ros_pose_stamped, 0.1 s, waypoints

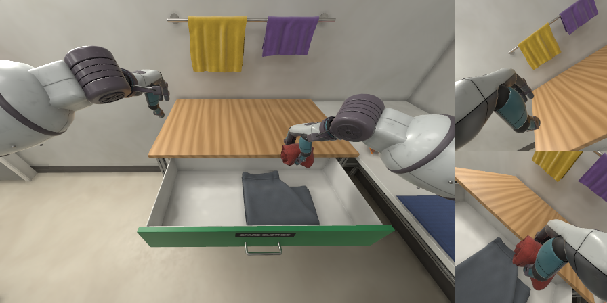R 674 -245 257, 1 0 -100, 97 25 1, 29, tips 21 32 153, 29 81 154, 6 83 155. L 771 229 412, 41 0 -91, -91 0 -41, 50, tips 21 -23 154, 30 -93 155, 6 -93 154. Base. Head 0 42. Camera 236 0 672, 74 0 -67, 0 -100 0
right_pose: {position: {x: 0.6742, y: -0.2453, z: 0.2570}, orientation: {x: 0.613, y: 0.790, z: 0.004, w: 0.003}}
right_gripper: {position: 0.0294}
right_thumb: {thumb_x: 0.0211, thumb_y: 0.0323, thumb_z: 0.1532}
right_index: {index_x: 0.0293, index_y: 0.0812, index_z: 0.1541}
right_middle: {middle_x: 0.0059, middle_y: 0.0830, middle_z: 0.1546}
left_pose: {position: {x: 0.7710, y: 0.2289, z: 0.4116}, orientation: {x: -0.691, y: 0.691, z: -0.150, w: 0.150}}
left_gripper: {position: 0.0504}
left_thumb: {thumb_x: 0.0211, thumb_y: -0.0225, thumb_z: 0.1536}
left_index: {index_x: 0.0298, index_y: -0.0932, index_z: 0.1545}
left_middle: {middle_x: 0.0058, middle_y: -0.0934, middle_z: 0.1540}
base: {forward: 0.0000, left: 0.0000, turn_left: 0.000}
head: {pan: 0.000, tilt: 0.734}

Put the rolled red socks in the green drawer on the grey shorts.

right_pose: {position: {x: 0.6492, y: -0.3362, z: 0.2444}, orientation: {x: 0.651, y: 0.759, z: 0.003, w: 0.001}}
right_gripper: {position: 0.0281}
right_thumb: {thumb_x: 0.0211, thumb_y: 0.0331, thumb_z: 0.1531}
right_index: {index_x: 0.0293, index_y: 0.0809, index_z: 0.1538}
right_middle: {middle_x: 0.0058, middle_y: 0.0830, middle_z: 0.1544}
left_pose: {position: {x: 0.7710, y: 0.2287, z: 0.4122}, orientation: {x: -0.692, y: 0.692, z: -0.146, w: 0.146}}
left_gripper: {position: 0.0507}
left_thumb: {thumb_x: 0.0213, thumb_y: -0.0224, thumb_z: 0.1536}
left_index: {index_x: 0.0298, index_y: -0.0935, index_z: 0.1546}
left_middle: {middle_x: 0.0058, middle_y: -0.0940, middle_z: 0.1545}
base: {forward: 0.0005, left: 0.0002, turn_left: 0.000}
head: {pan: -0.005, tilt: 0.734}
